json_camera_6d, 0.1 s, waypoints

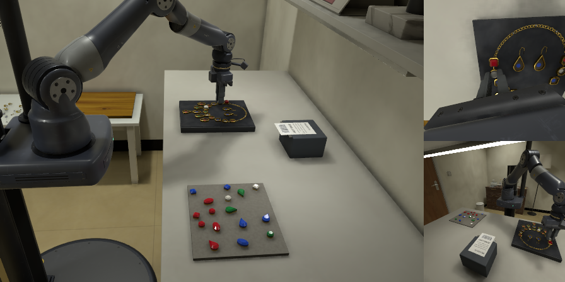R 31 -162 1371, -4 85 52, 36 50 -79, 14. Base. Camera 1428, 4 -86 -51
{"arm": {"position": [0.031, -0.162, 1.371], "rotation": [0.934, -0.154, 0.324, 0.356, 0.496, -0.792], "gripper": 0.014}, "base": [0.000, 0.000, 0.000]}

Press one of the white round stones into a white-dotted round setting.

{"arm": {"position": [0.031, -0.163, 1.368], "rotation": [0.934, -0.153, 0.324, 0.356, 0.493, -0.793], "gripper": 0.000}, "base": [0.000, 0.000, 0.000]}
